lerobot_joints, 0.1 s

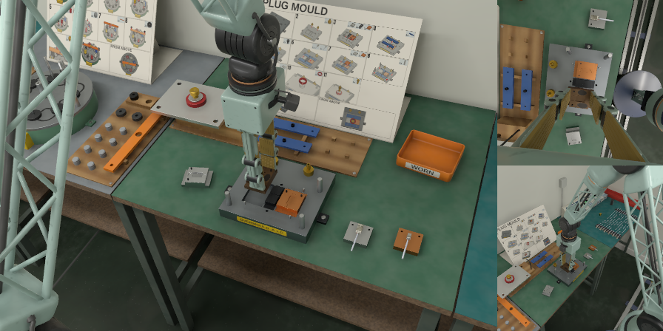R joints 9 27 127 0 26 -99, 602 -91 881, 0 0 -100, -100 -1 0, 49. Torso joints 35. Base. Camera -55 -458 1672, 60 36 -72, 44 -90 -9
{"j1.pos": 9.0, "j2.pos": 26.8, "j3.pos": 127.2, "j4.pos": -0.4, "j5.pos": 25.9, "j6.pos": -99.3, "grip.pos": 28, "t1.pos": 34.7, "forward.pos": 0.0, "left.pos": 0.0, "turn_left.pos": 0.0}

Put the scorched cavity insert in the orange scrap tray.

{"j1.pos": 12.1, "j2.pos": 27.1, "j3.pos": 121.7, "j4.pos": -0.1, "j5.pos": 31.3, "j6.pos": -102.5, "grip.pos": 21, "t1.pos": 34.6, "forward.pos": -0.1, "left.pos": -0.2, "turn_left.pos": 0.0}
